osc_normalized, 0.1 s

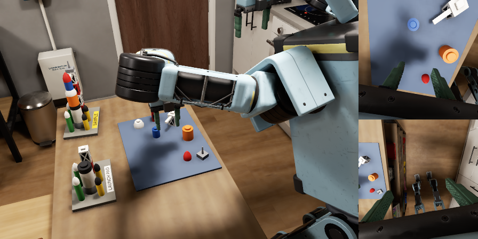R 432 2 344, 0 0 -100, 0 -100 0, 110. L 405 377 112, -1 2 -100, -27 -96 -2, 56. Base. Camera -395 772 768, 71 -39 -58, -52 -85 -6

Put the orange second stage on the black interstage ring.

[0.000, 0.000, 0.000, 0.000, 0.000, 0.000, -1.00, 0.009, -0.116, -0.025, 0.000, 0.000, 0.000, -0.01, 0.000, 0.000, 0.000]
